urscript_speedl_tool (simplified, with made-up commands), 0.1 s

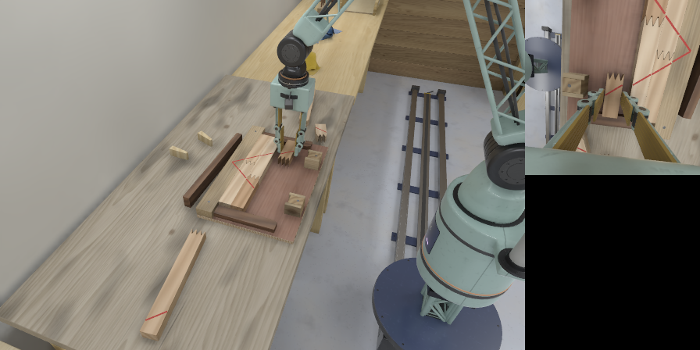R 90 733 983, 0 100 0, -94 0 34, 44. Base. Camera 786, 0 66 75, 100 0 0

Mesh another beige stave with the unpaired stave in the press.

speedl(in_tool([-0.022, 0.000, -0.110, 0.00, 0.00, 0.00]), a=5)
rq_move(191)
set_base([0.000, 0.000, 0.00])
